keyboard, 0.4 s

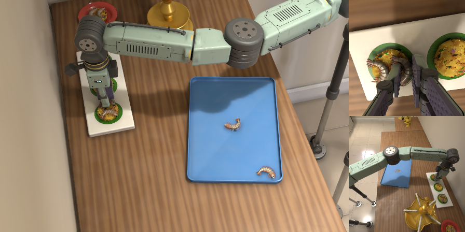R -237 1234 971, 1 100 0, -5 0 100, 14. Base. Camera 2106, -3 81 59, 100 4 0

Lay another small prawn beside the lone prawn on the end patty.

> f3 z15
